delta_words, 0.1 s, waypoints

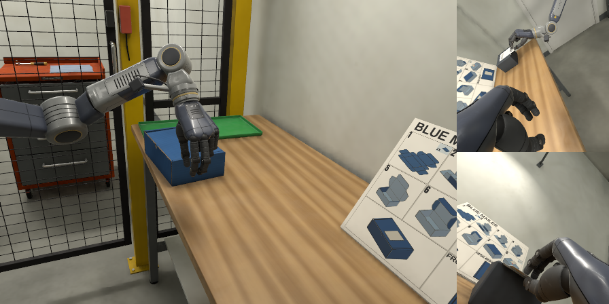R 214 394 254, 88 30 36, 28 -95 11, 1, tips 15 39 124, 24 56 125, 6 56 125, -11 40 66, -21 39 60. L -64 330 663, 0 100 0, -55 0 84, 29, tips 15 -25 124, 24 -69 125, 6 -70 126, -10 -40 66, -22 -39 59. Base. Camera 1321, 2 40 91, 100 -6 0

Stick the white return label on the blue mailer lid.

R left 6 up 6 near 3 tipleft 1 close 1t502517493i498493497m499493496r500500497l501501498 L right 1 tipaway 0 open 1t500501500i500500500m500500500r500500499l500500499 B500499500
